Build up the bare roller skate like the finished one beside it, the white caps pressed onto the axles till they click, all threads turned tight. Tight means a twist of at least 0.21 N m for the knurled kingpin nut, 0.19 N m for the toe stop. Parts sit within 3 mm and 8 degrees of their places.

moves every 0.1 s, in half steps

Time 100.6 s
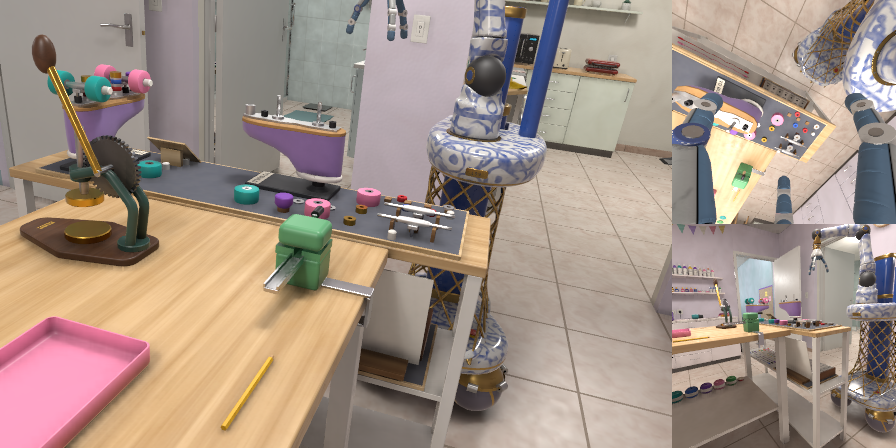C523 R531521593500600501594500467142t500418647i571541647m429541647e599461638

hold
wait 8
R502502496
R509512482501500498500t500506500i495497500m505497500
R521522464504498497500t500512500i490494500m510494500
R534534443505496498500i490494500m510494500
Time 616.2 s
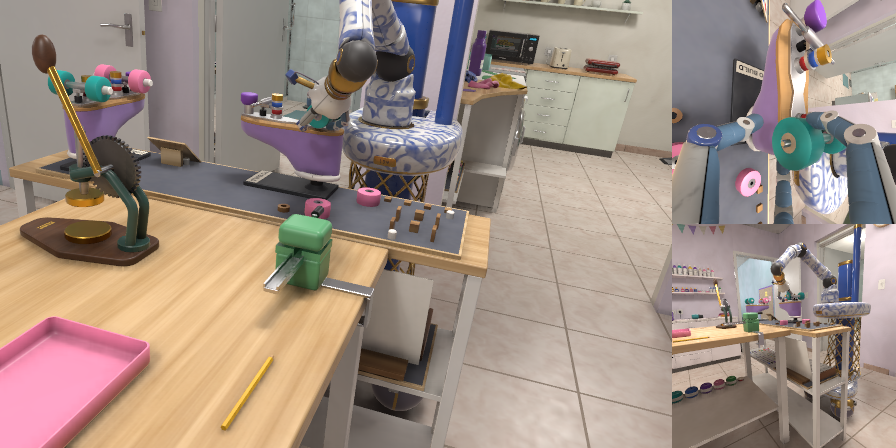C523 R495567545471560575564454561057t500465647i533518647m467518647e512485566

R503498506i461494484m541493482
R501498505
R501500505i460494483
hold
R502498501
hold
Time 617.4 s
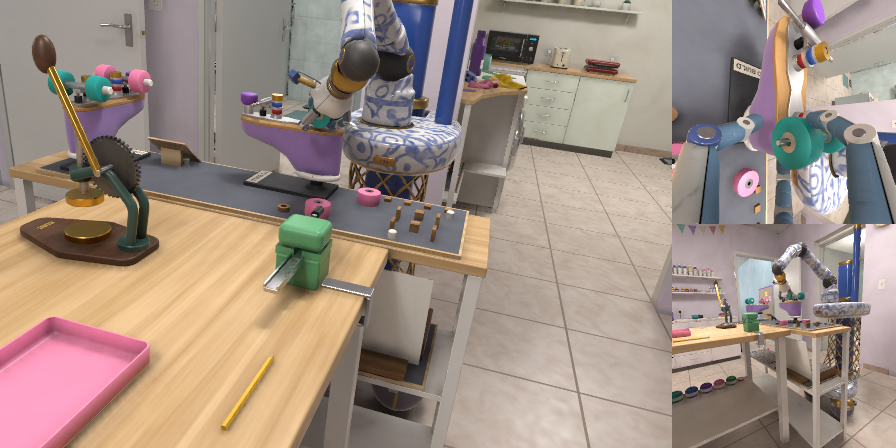C523 R496566546471560575564454561057t500465647i533517647m468517647e512484566

R511498497
Ri457495481
R509498496i456496481
hold
Ri455497481
hold
R506498497m541496481
R503498499i455498480
R498498499i454498480
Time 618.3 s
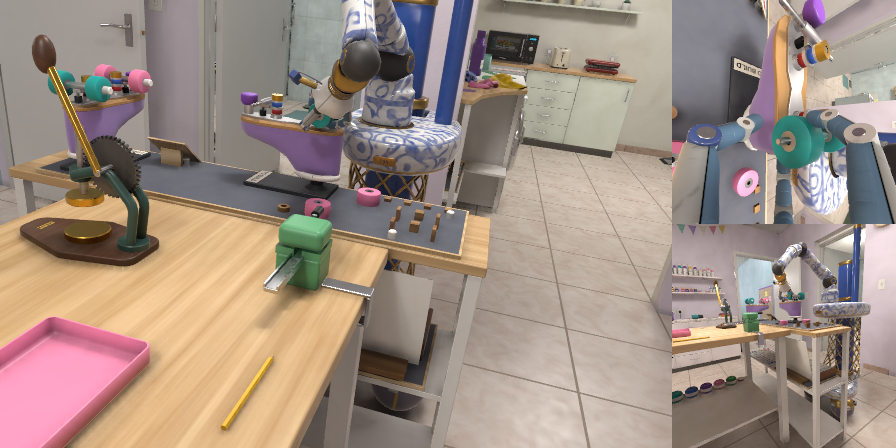C523 R496567546471560575564454562056t500465647i534517647m469517647e513484566

R497498501
R497498501m541496481
Ri455497480
Ri455497480
hold
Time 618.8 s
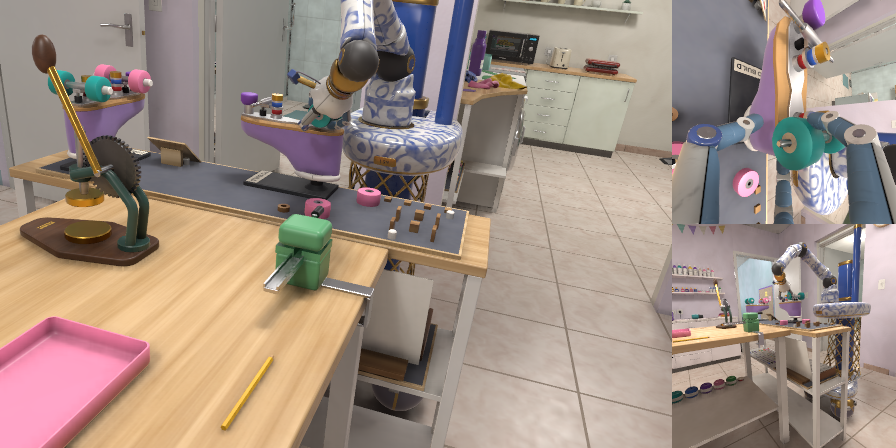C523 R496566546471560575564454561057t500465647i533519647m468518647e512484566

hold
Rt500494500i460499483m538499484
Rt500490500i464502485m534502486
Ri465502485m533503486
Ri467503486m533503487
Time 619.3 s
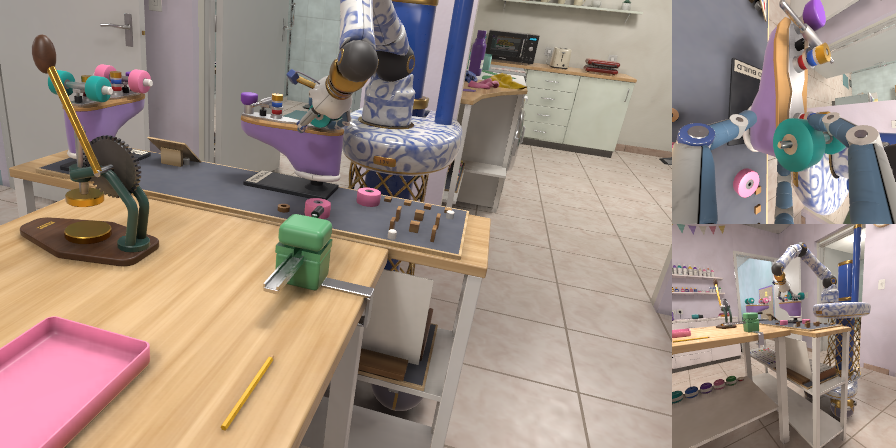C523 R495567546471560575564454561065t500456647i532521646m467520646e512484566

Ri468502487m532503487
Ri469502488m531503488
Ri470502489m530503489
Ri471503490
Ri473503490m529502490
Ri474503491m528502491
Ri475503492m527502492
Ri477503493
Ri478503493m526503492
Ri479503494m525503493
Ri480503495m524503494
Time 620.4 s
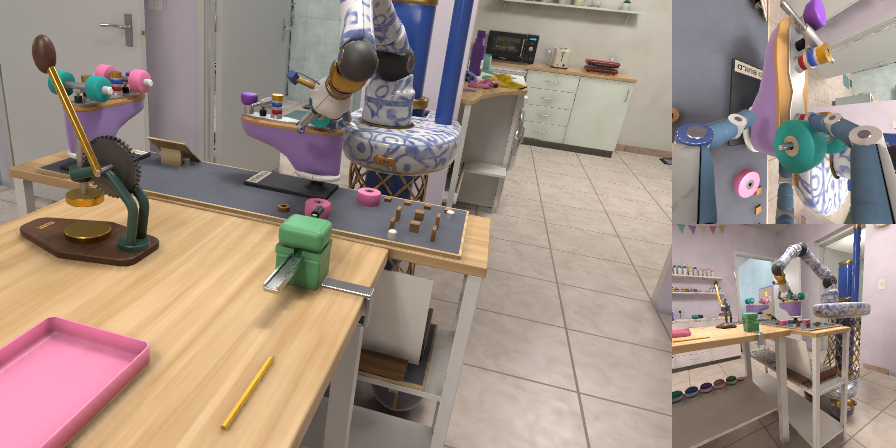C523 R495567546471560575564454562067t500455647i532522645m466522646e512484566

Ri481503495m523503494
Ri482503496m522503495
Ri483503496m521503495
Ri485504497m520503496
Ri486504497m519503496
Ri487504498m518503496
Ri488504498m517503496
Ri489504499m516503497
Ri490504499m515503497
Ri491503499m514503497
Ri492503499m513503498
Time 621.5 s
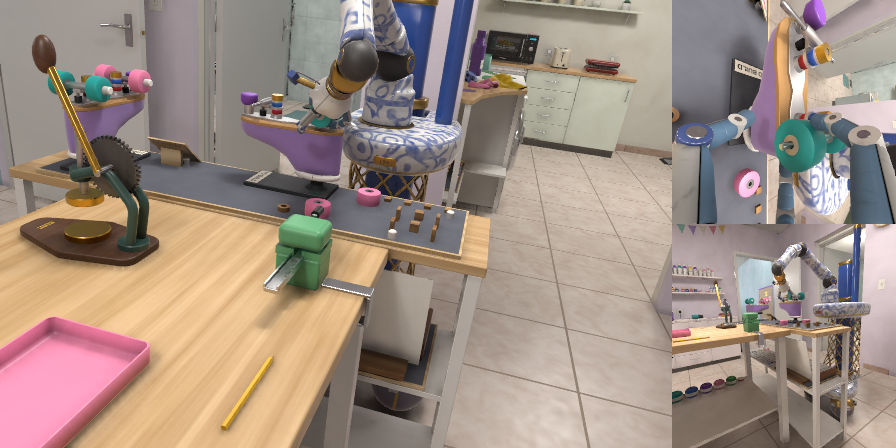C523 R496567546471560575564454561068t500455647i534523646m466523646e512484566

Ri493503499m512503498
Ri494503499m511503498
Ri495503499m510503498
Ri496503499m509503499
Ri497503499m508502499
Ri497502499m507502499
Ri498502499m506502499
Ri499501500m505502499
Rm504502500
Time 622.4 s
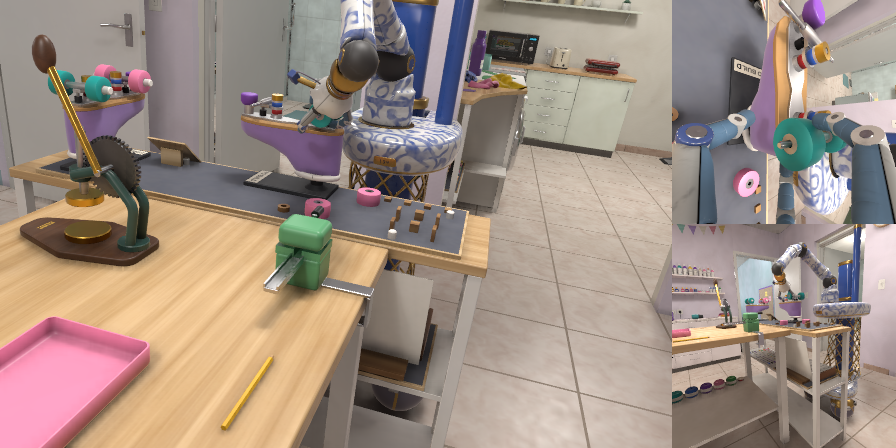C523 R496567546471560575564454561070t500455647i535524646m466523646e512484566

Ri500501500m503501500
R503492495m502501500
R507484483i501500500m501501500
R511476469i502498500
R512470463i503498501m498499500
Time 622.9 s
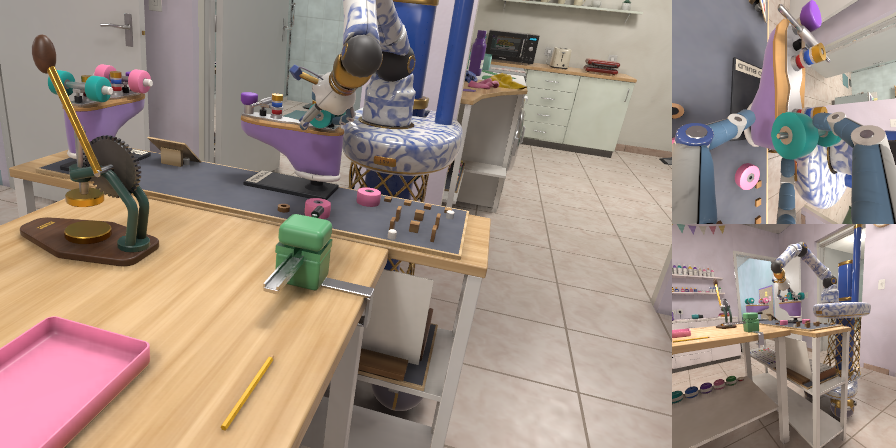C523 R497563542471560575564454561071t500455647i536524646m467525646e513485565

R513476470m495498500
Ri502499500m495498500
R501498498
Rm498499500
hold
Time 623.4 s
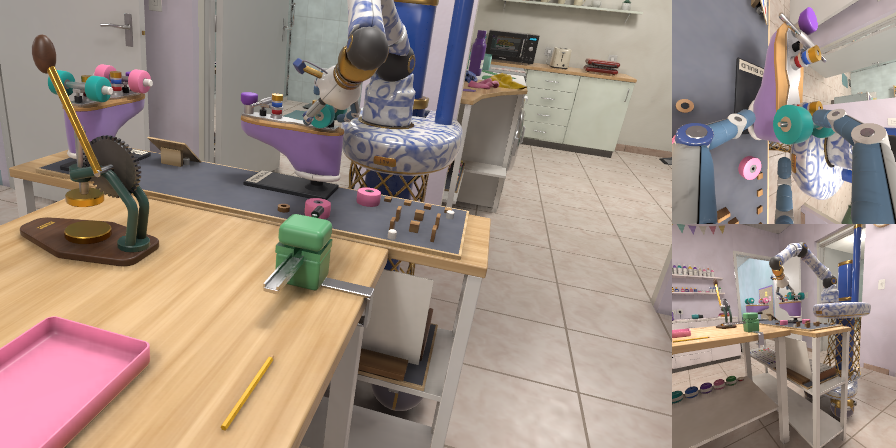C523 R499560538471560575564454561073t500455647i539522646m462522646e515486563

R509502489498502503500t500506500i495497500m505497500
R521508473495504509500t500511500i490495500m510494500
R537520457492508518500t500512500i490494500m510494500
R553530445485514530500t500512500i490494500m510494500
R564536442477520540500t500512500i490494500m510494500
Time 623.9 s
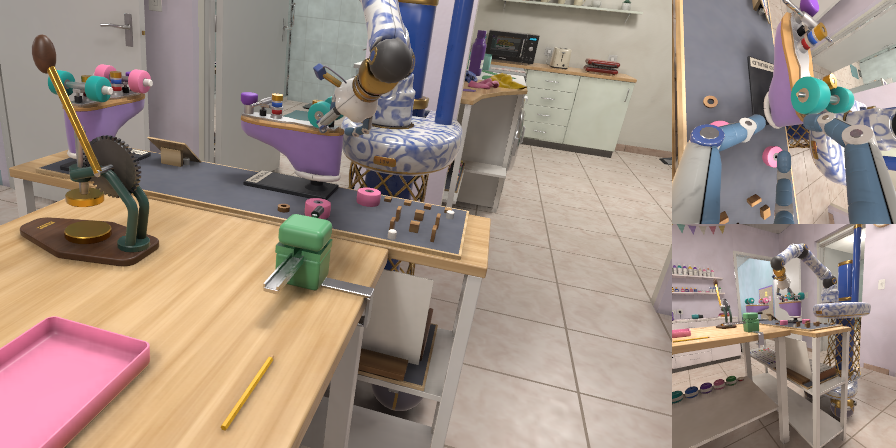C523 R508565527467561572576473558047t500469647i528516647m473516647e520491557

R567540444471522546500t500504499i495497499m505497499
R567542449470524547500t500519492i476486488m524486488
R564540454466526547500t500503500i497499500m503499500
R560540456464526546500t500508498i490495497m510494497
R559538458463528543500t500519491i479488486m521488486
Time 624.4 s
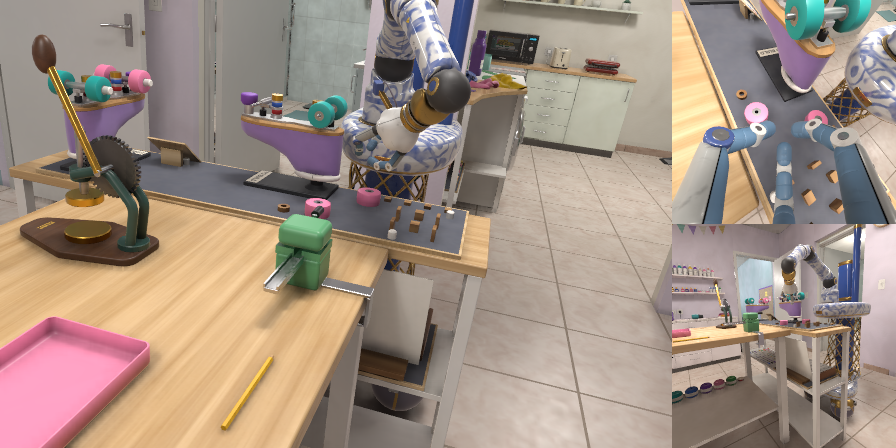C523 R526577514455564562589527538018t500481644i514509643m486508643e537500547

R558538460460528541500t500496502i505503503m494503503
R558538460458528540500
R559540458457528538500m486509508
R559542458456530535500
R557542462457530533500
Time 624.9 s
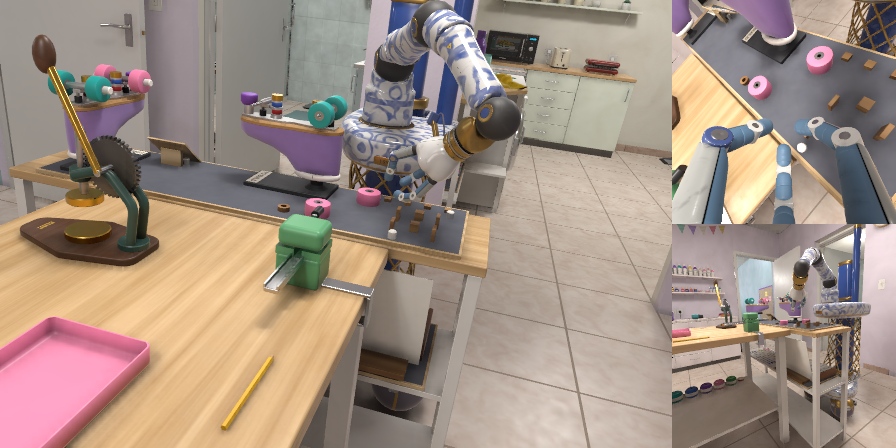C523 R542588502446568549576565494029t500477646i520512646m481511647e553511543

R552544463460526530500
R540546470464522523500
R526544483469520517500
R511538493477514512500
R498528499487508506500
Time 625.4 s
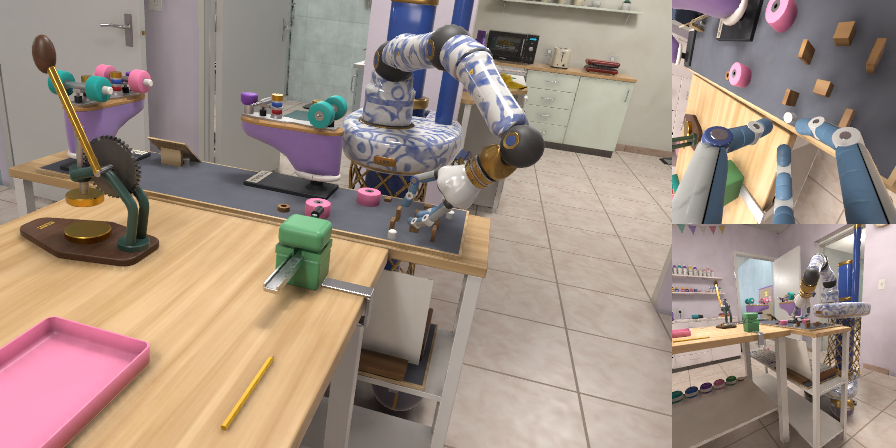C523 R550600496441570540559571462030t500477646i520512646m480511647e563522541

R493516505
R493510505
R496504502
hold
R500500500499500502500
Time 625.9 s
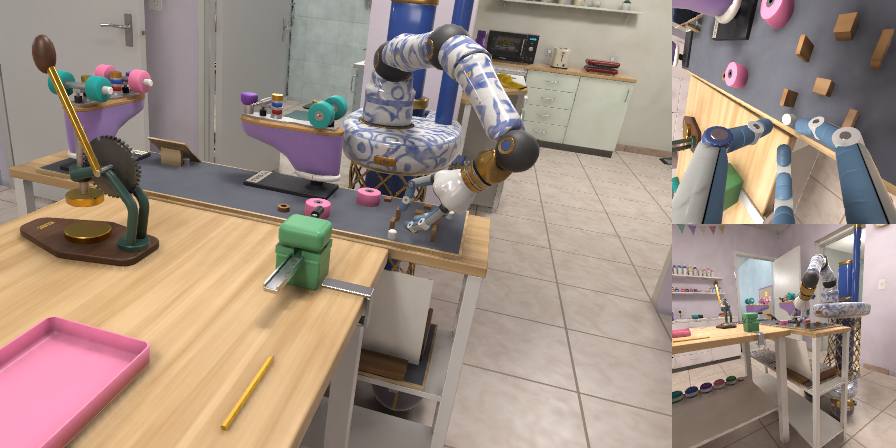C523 R549602496441571539559571461030t500476646i520512646m480511647e563522541

hold
hold
R499498502
hold
hold
hold
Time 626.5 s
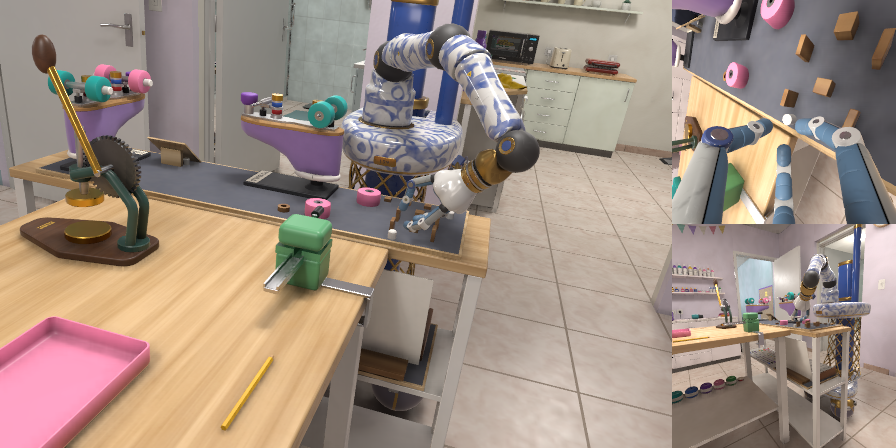C523 R549602497441570539558571461030t500476646i520512646m480511647e563522541

R486514508
R473530514
R469534517
R472530516
R480522514
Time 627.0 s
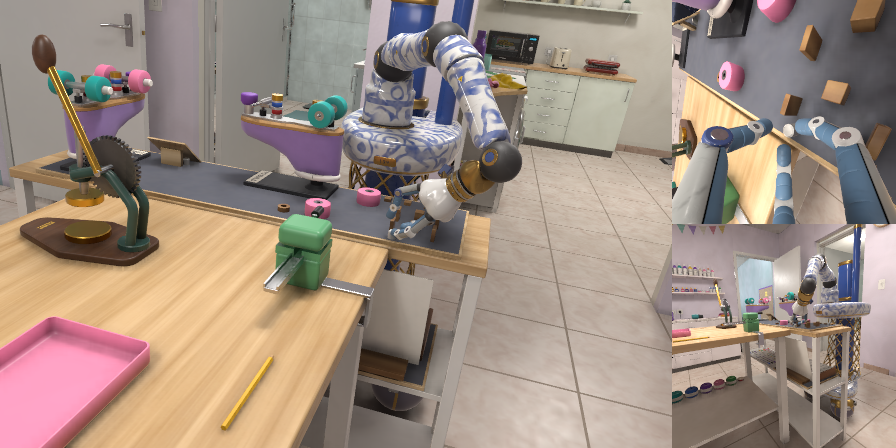C523 R543609500441570539558571461030t500477646i520512646m480511647e560521541

R488514509
R493508505
R494504503
R497502501
hold
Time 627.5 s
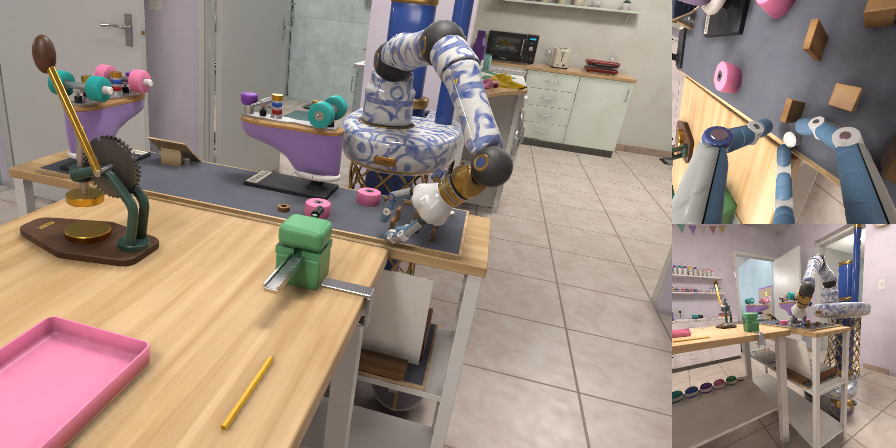C523 R541611501441570539559571461030t500477646i520512646m480511647e559520541

hold
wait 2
Ri495497501m505497501
hold
Rm505497500
Ri494496499m505497499
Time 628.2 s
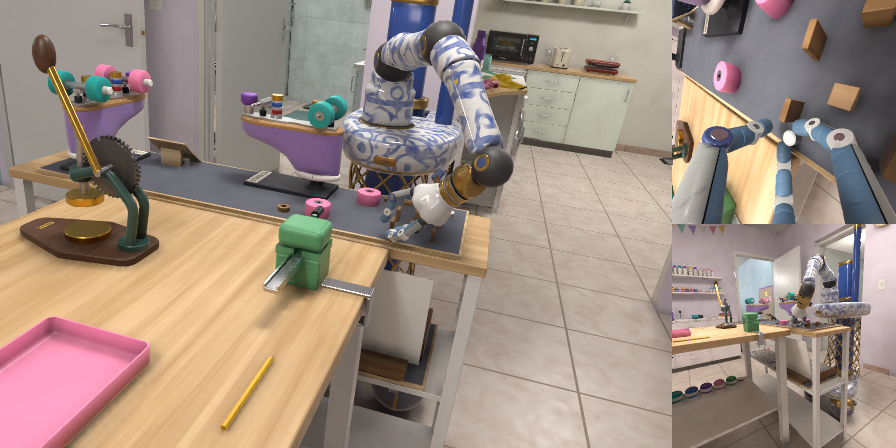C523 R541611501441570539559571461024t500476646i517510648m485509648e559520541

Ri494496499m504498499
Ri493496499m504498499
Ri493495498m506497498
Rm508497497
Rm510497496
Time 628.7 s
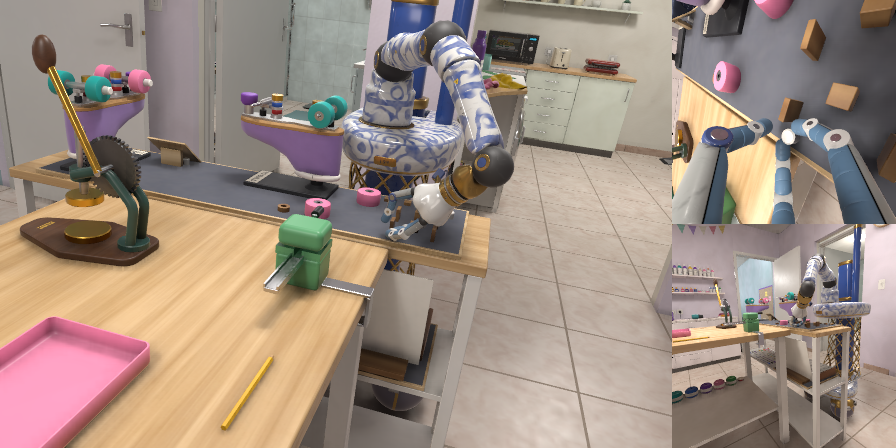C523 R541611501441571539559571461021t500477646i516509649m487506647e559520541

Rm510498496
R497500501500500500500m511500496
Rm510501496
R496498502i493496497m510503496
R496484502m509504496
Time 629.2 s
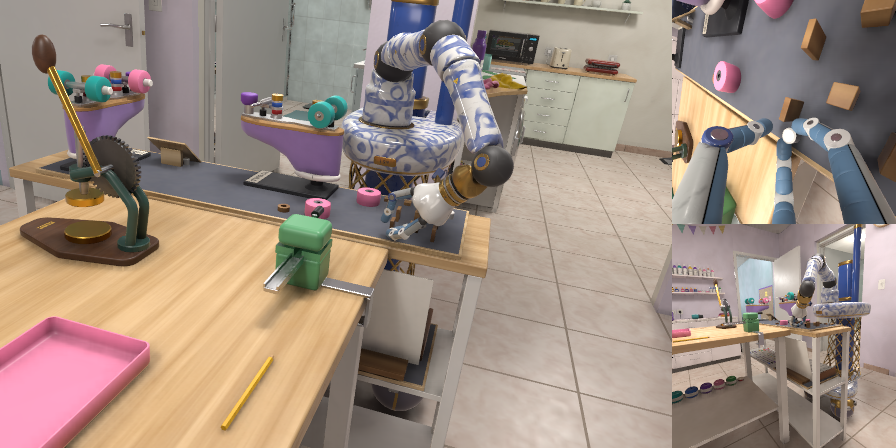C523 R541611501441571539559571461021t500477646i518510649m489507646e559520541

R496466502501498498500m507504497e489474503
R490444506507494495500m505502497
R481430512517490491500m504499498
R464432523531482483500m502496498
R451444532540474475500m502493499
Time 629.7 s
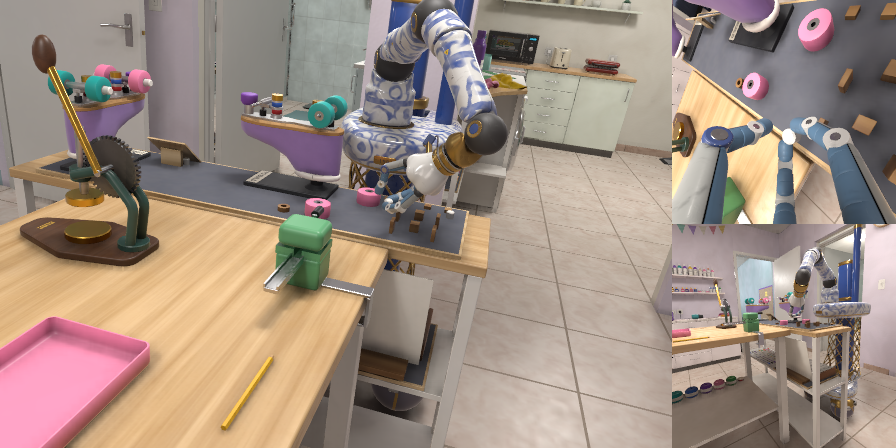C523 R535595505444570545570569480021t500477646i517506649m488508646e553509543

R442456536546472469500m502492499
R444464537547472467500m503493500
R445470535545472463500m505497500
R446472533544472461500i494498498m508503499
R446472533542472460500m508505498
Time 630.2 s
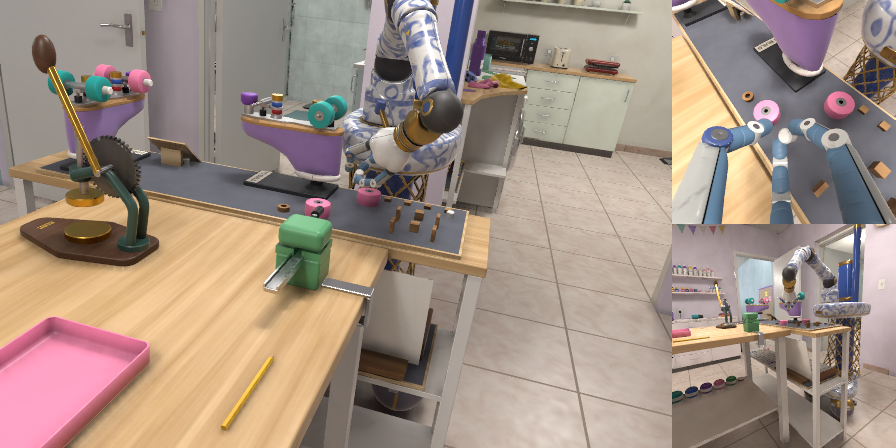C523 R520586515453565559588539526019t500477646i515506648m487503648e538502546

R446472533540474459500
R448472534538476455500
R446472533536476454500
R445472535534476453500
R445472535532476449500
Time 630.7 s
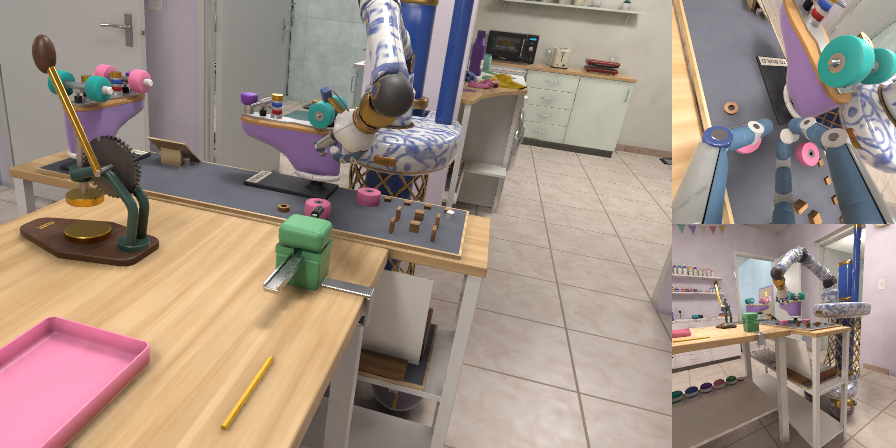C523 R505578525466560572584486552020t500477646i516505648m487506648e523500550

R444470537528478452500
R446468538524482456500
R451470536519484463500
R457472533514488471500
R470478524509492480500
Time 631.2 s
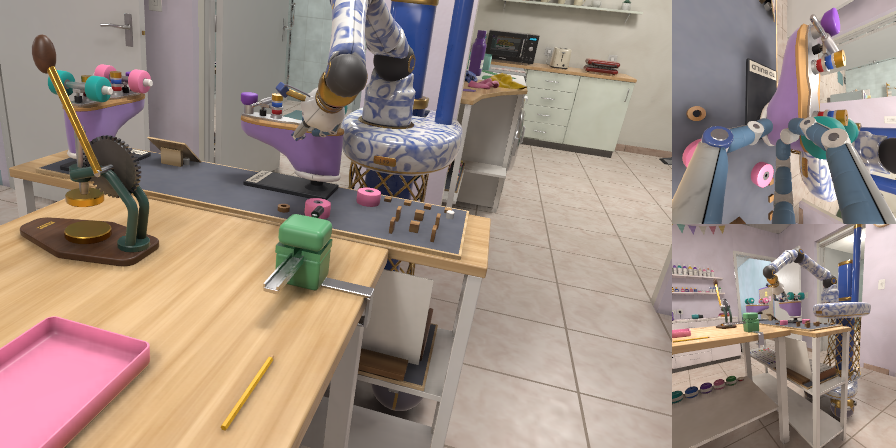C523 R492570535476557578563448557020t500477646i516505648m487506648e511496557

R481484517506496490500
R489492510503498495500
R494496506502500497500
R496498502
hold
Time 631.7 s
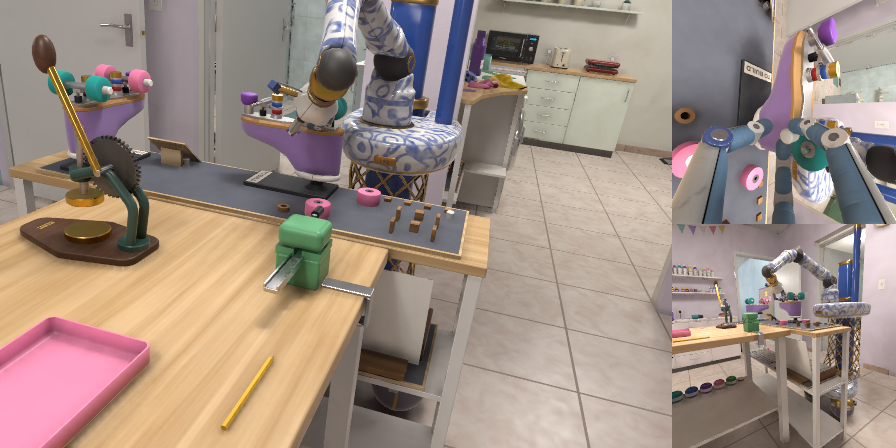C523 R490568537477556580560444557020t500477646i516505648m487506648e509495559

hold
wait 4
R512492495503506499500
R522484490503514499500
R521486492503512499500
R514492499503508499500
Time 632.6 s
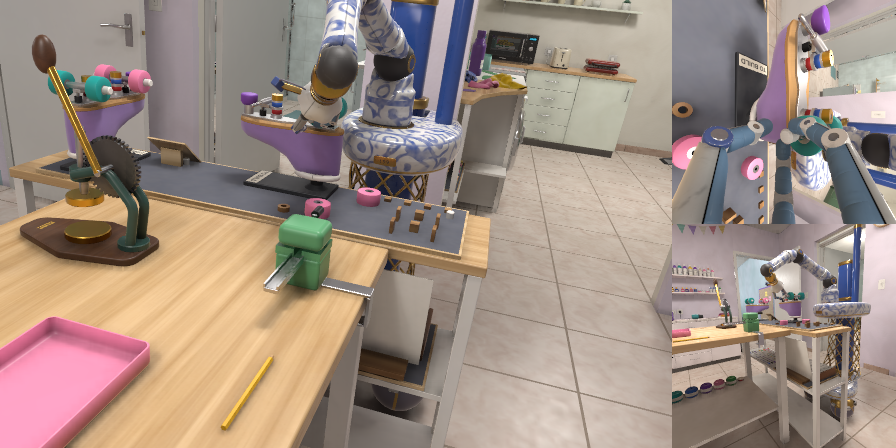C523 R493566536483555582564443552020t500477646i516505648m487506648e510496557

R507496504
R503498506
hold
hold
hold
hold
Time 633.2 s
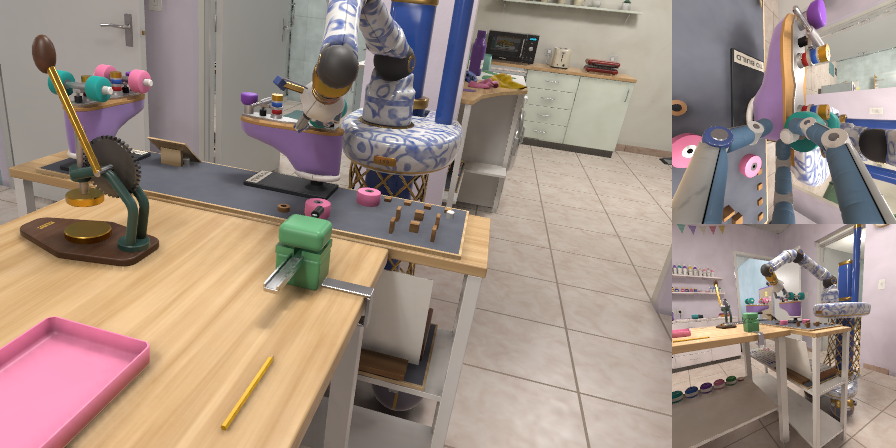C523 R494565537484554582565442550020t500477646i516505648m487506648e510496558

R501500503500502500500
R501500505
R501498505
R501498505
R501500505
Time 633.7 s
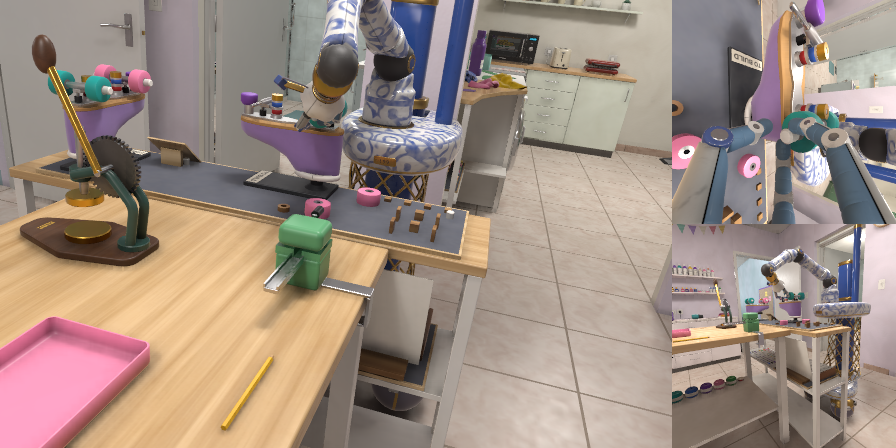C523 R495565538485554583565442550020t500477646i516505648m487506648e510495558

hold
R502500504
R501500505
R500500507
R500500507
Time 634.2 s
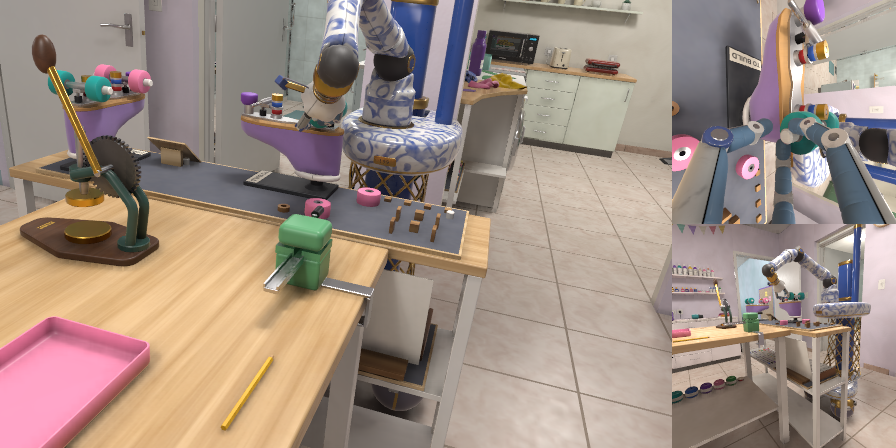C523 R495565539485554583565442550020t500477646i516505648m487506648e510494559

R503498506
R503498506
hold
R501500503
R501500505
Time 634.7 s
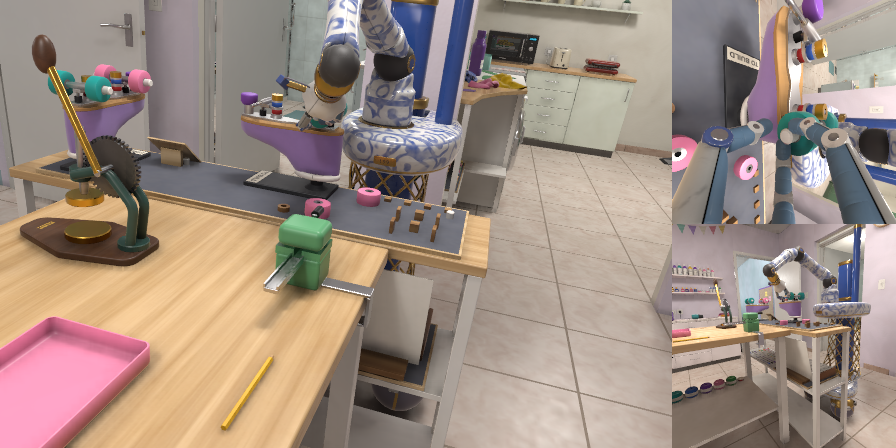C523 R496565541485554583565442550020t500477646i516505648m487506648e510493560

hold
R501500503
R501500503
hold
hold
hold
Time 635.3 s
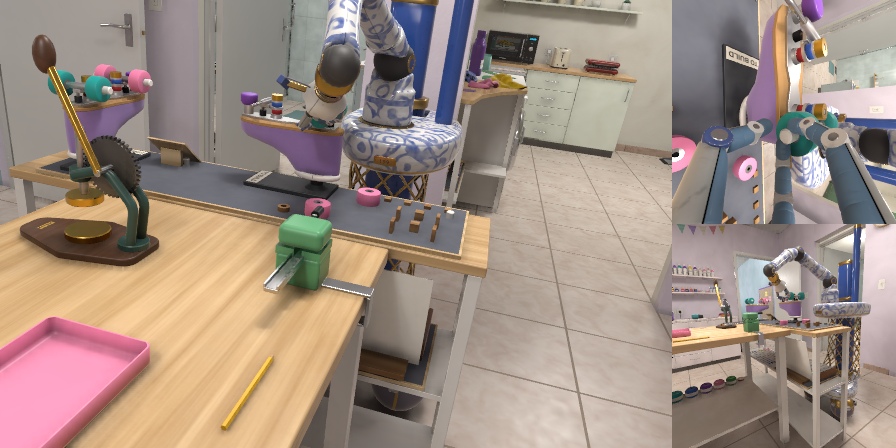C523 R496565541485554583565442550020t500477646i516504648m487506648e510492560

hold
hold
R500500504
hold
R501498503
Rm502502498
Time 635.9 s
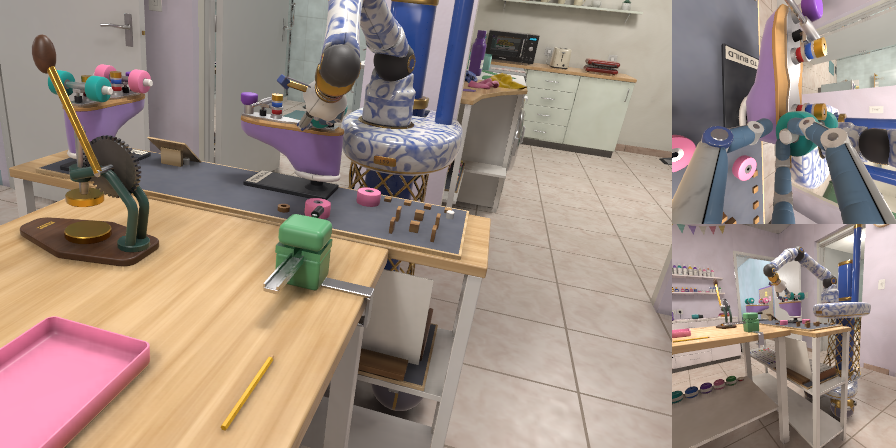C523 R496565541485554583565442550020t500477646i515504648m487506648e510492561

Rm501504499
R501500503m502506499
Rm505506498
Rm508504497
Rm510502497
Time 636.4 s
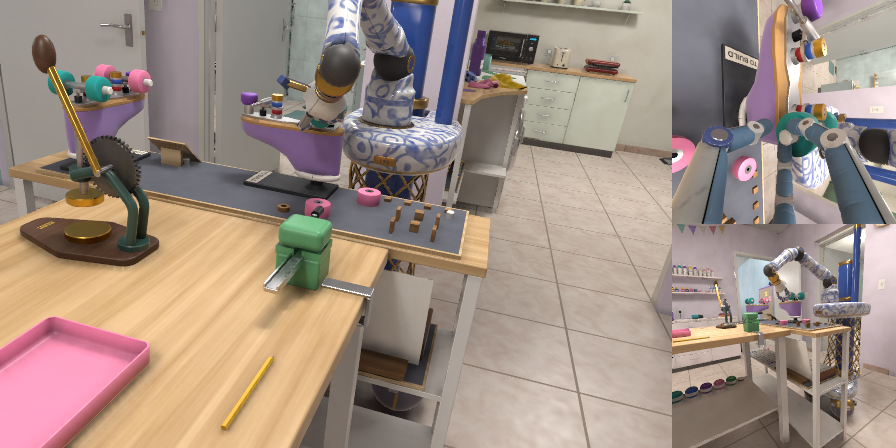C523 R496565541485554583565442550020t500477646i514504648m486509647e510492561

hold
hold
R500498500
R498498499
R499500497498498499500
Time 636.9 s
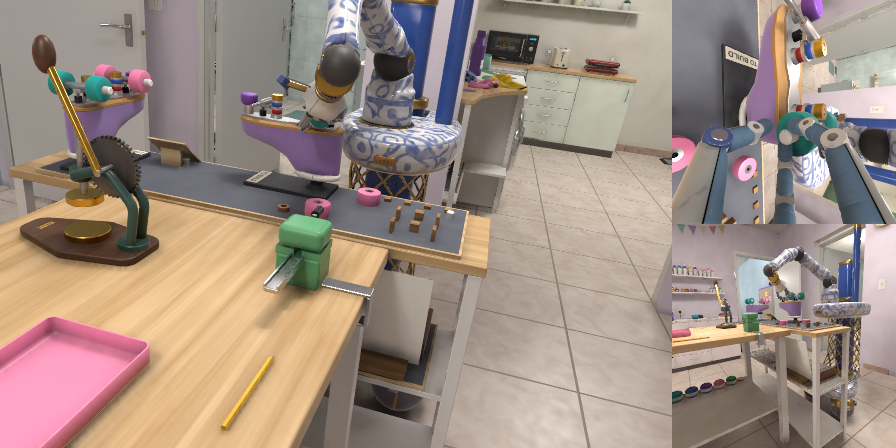C523 R496565541485555582565442550021t500477646i515504648m487509647e510492561

R499500497
hold
R498498499
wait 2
Ri495499498m501497499
Ri498500500m500499500
Ri501500500m500501500
Rt500498500i502501500m500502500
Rt500497500m499502500
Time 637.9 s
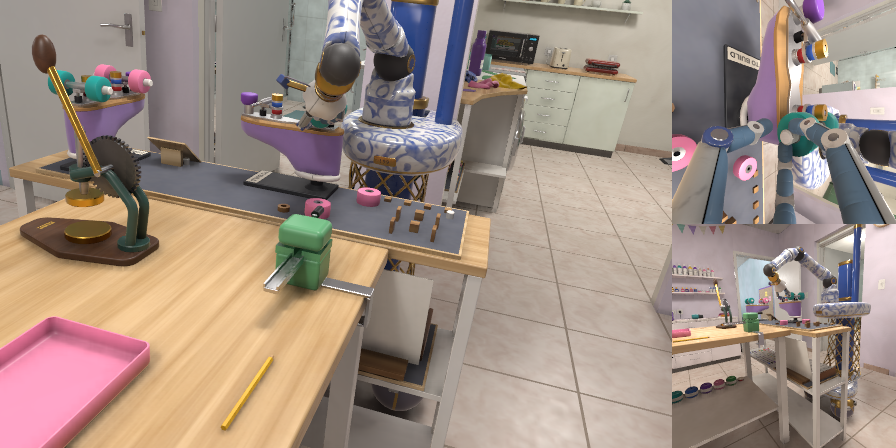C523 R496565541485555582564443551023t500476646i516506649m485511648e510492561

Rt500496500i502502499m499502499
Rt500499500i502501500m499502499
Rt500501500i502501500m499502499
Rt500503500m499501500
Rt500504500
R501500498
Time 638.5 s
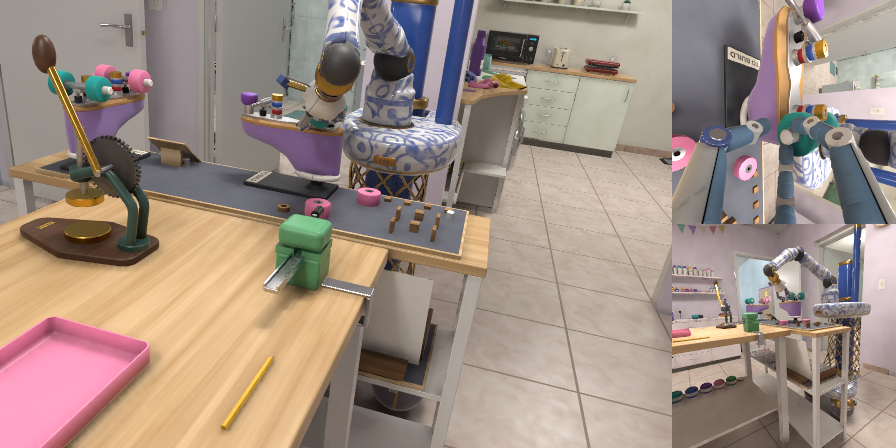C523 R496565541485555582564443551027t500476646i518507648m484512647e510492561

R502494492
R504490486i501502499m497500500
R503486479i503504499
R504484477i502504499m497499500
R504490486e513504489
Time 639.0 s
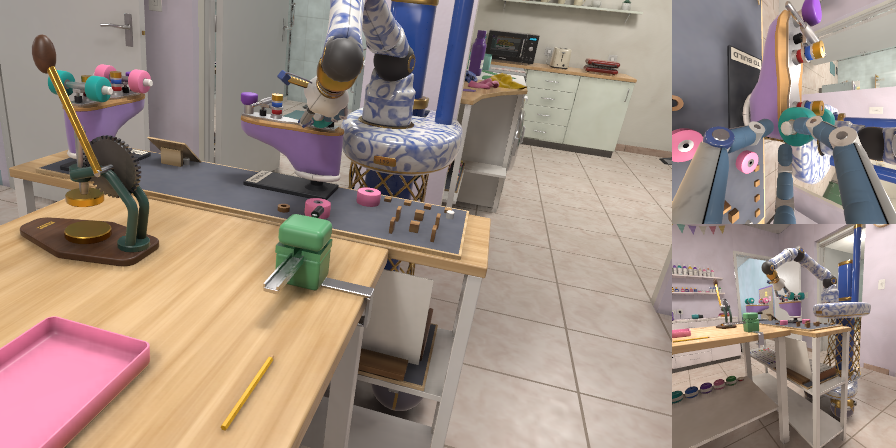C523 R496562536485555582564443551029t500478646i520510647m481512647e511494559

Ri500501499
hold
hold
hold
R506506485497504510500t500497500i502502500m498501499
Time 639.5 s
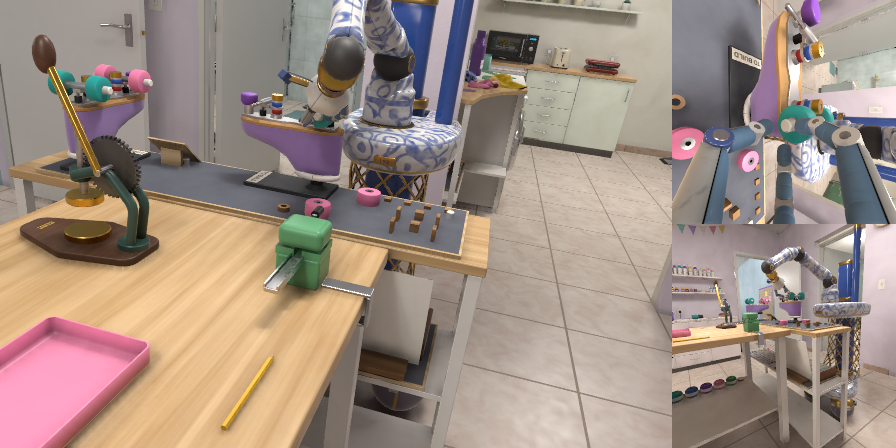C523 R497562536484555582565443550029t500478646i520511646m480512647e512494558

R513512470494508522500t500491500i507504500m493504499
R517520463490512533500t500486500i511507500m488507499
R518526464487516541500t500483500i515509500m485509500
R519528467483520548500t500483500i516509500m484509500
R517532471481522552500t500488500
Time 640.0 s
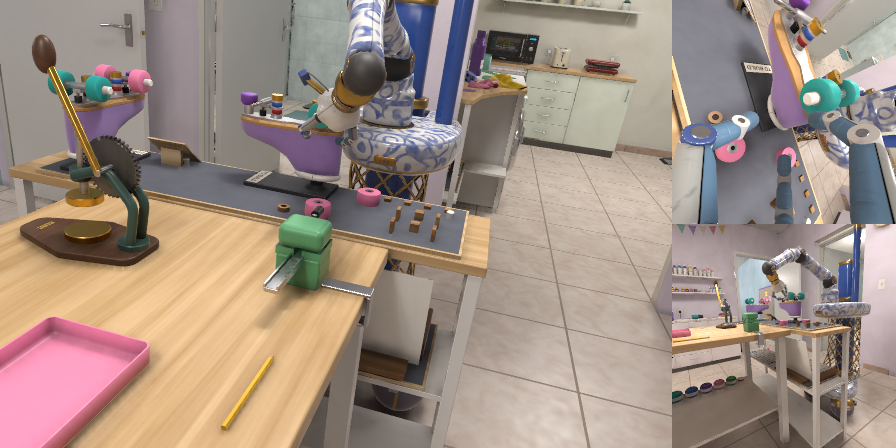C523 R501569526475557578588479543068t500457647i536521646m464521646e520499551

R517532475479524552500i507504500m493504500
R516534477477524551500
R515532479477524551500
R514532480475526550500
R513532482473526549500
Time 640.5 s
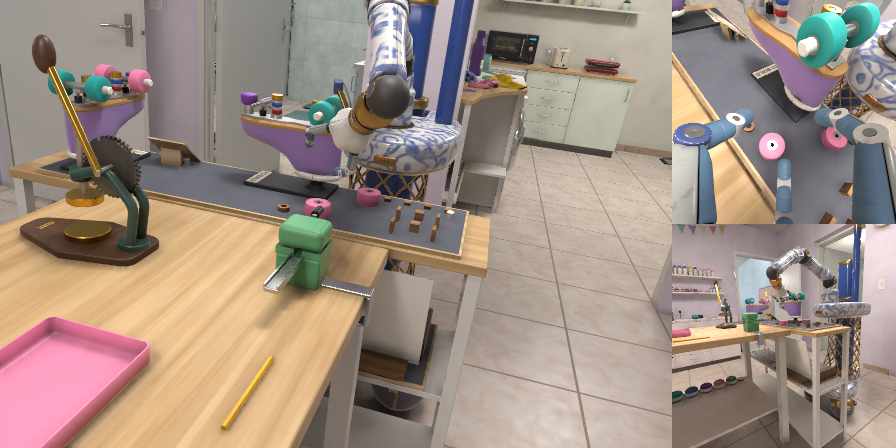C523 R505578519465559572593532519078t500453647i541523646m459524646e529504547

R512532484472526548500
R514532485472526548500
R514534485470526547500
R514536485468526546500
R512536488468524544500
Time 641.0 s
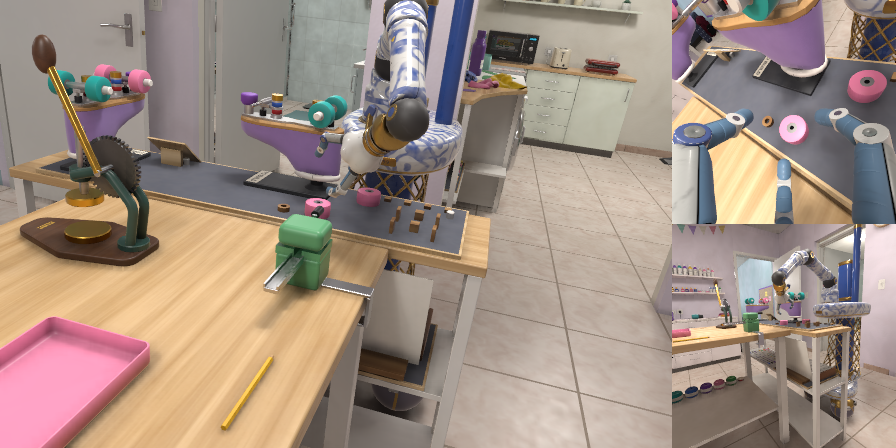C523 R508588515454560565569571483078t500453647i541524646m459524646e538508544

R508536491469522537500
R504534493471522534500
R498530499475518527500
R497526505481514521500
R493522508487510514500
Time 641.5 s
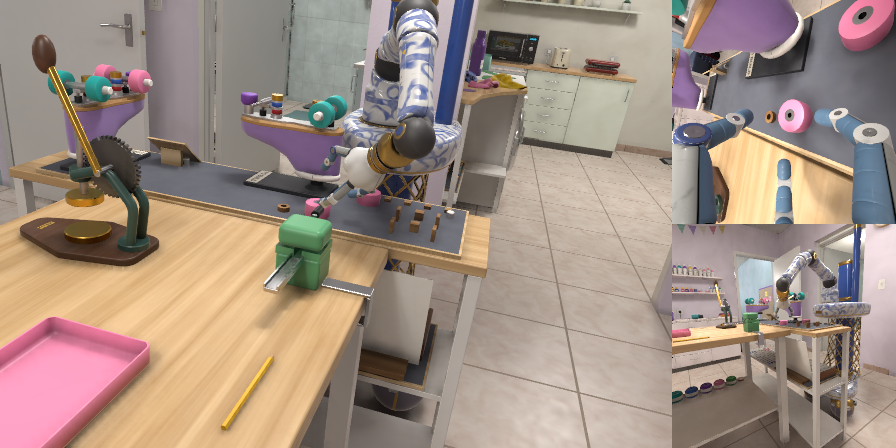C523 R508596514448561560543579456078t500453647i541524646m459524646e543510542

R492516509494504506500
R493510508
R495504504499500502500
R498502503
R499500502
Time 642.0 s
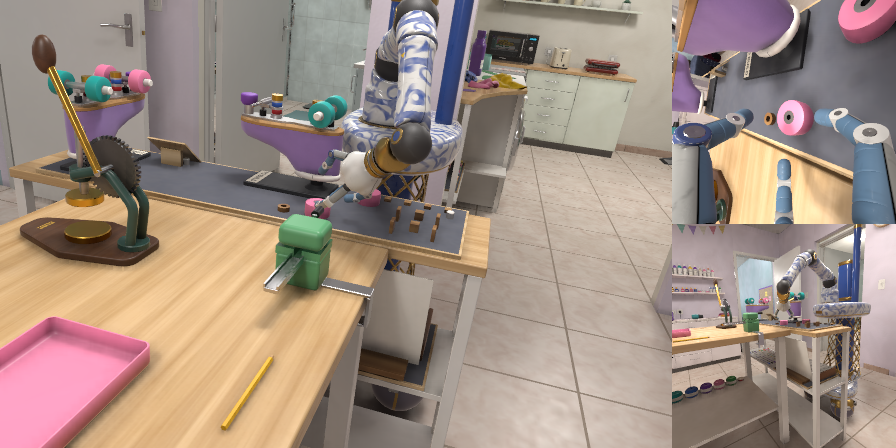C523 R507599516448561559540579454078t500453647i541524646m459524646e543510542

hold
hold
hold
R488514516
R477528531
R471534534
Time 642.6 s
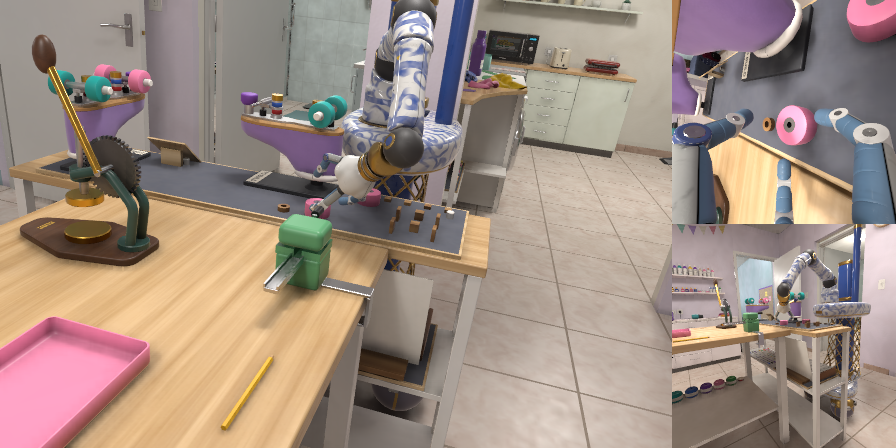C523 R504603520448561559540579454078t500453647i541524646m459524646e542510543

R472532532498500499500
R481524524
R488514516
R492508509
R495504504
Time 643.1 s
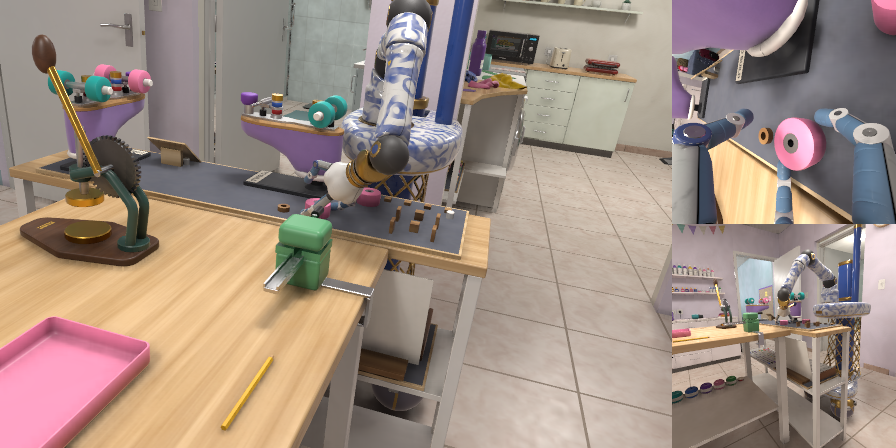C523 R499608525448562559541579454078t500453647i541524646m459524646e540509543

R499502502
hold
R500500500
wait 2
Rt500506500i495497500m505497500
Rt500511500i490495500m510494500
Rt500505500i496498500m503498500
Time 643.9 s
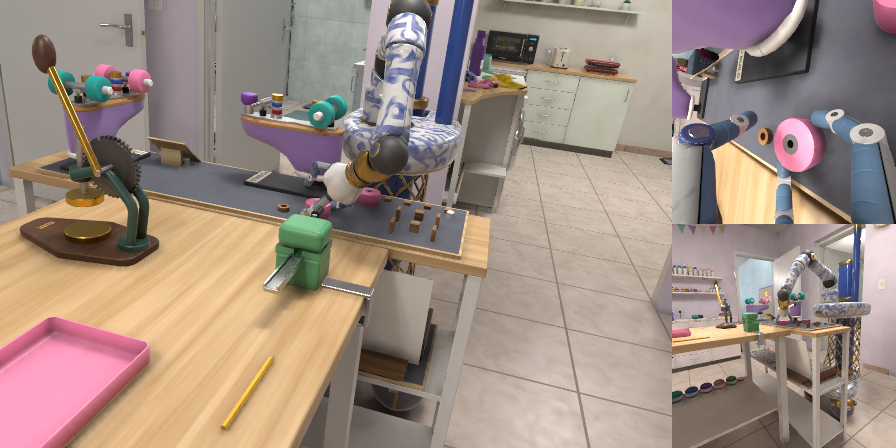C523 R499608525448562559541579454066t500460647i536521647m464521646e540509543

Rt500513497i484491496m516491496
Rt500527490i465480484m535480484
Rt500541479i450472465m550472465
Rt500534480i449475461m551474461
Rt500480509i498507503m502509503
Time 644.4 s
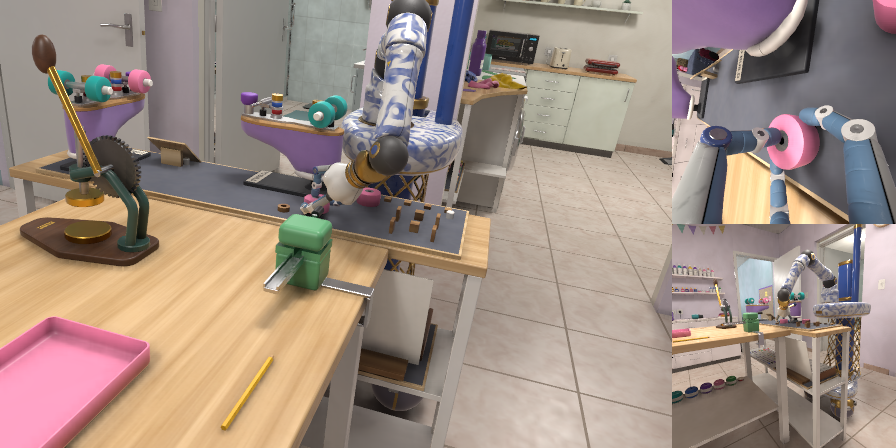C523 R499608525448562559541579454036t500489635i534508644m468507644e540509543

Rt500471512i498509502m502511503
Rt500466513i497510503m502514504
R498490499501500498500t500486503i495507500m503507501
R497474501505496496500t500501500i492506500m505504500
R491462504512490488500t500507498i491504499m506502499
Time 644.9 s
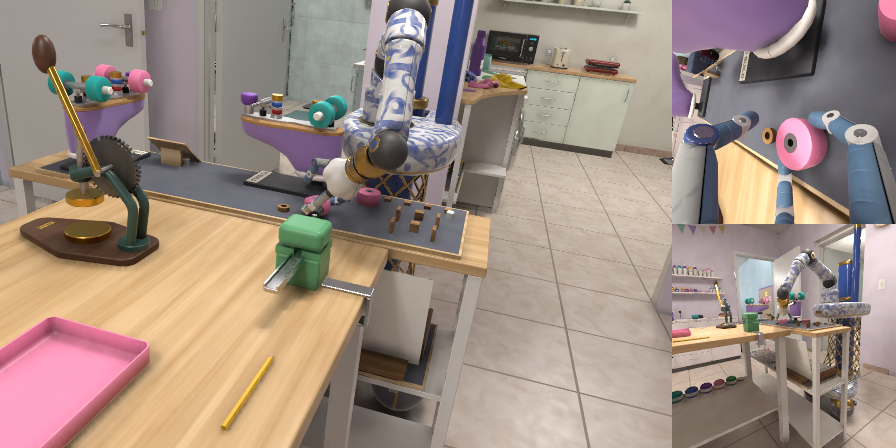C523 R499605525448562559544579457064t500461648i534521648m465522648e539508543

R482458508519482479500t500506499i491502499m507500499
R472460509527476470500i491499498m508498498
R463460511535470465500i491497498m509496498
R461464512536466458500i490496498m510495498
R460468513537466457500i490495497m511495497
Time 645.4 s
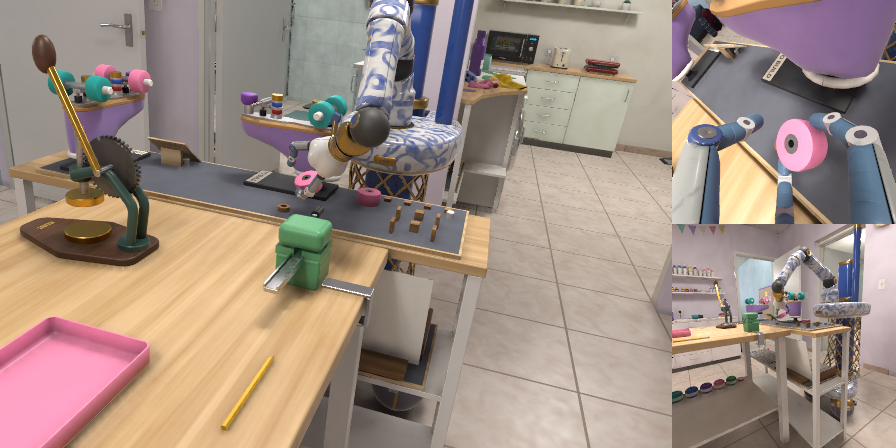C523 R490594528452560564575565495061t500465647i533522648m465521648e531502547

R460468513537466457500i489495497m512495497
R462470513536466454500i489495497m513495497
R462472513534468453500i488495497m513495497
R462472513534468453500m514495497
R461470514534468453500i487496497m515495496
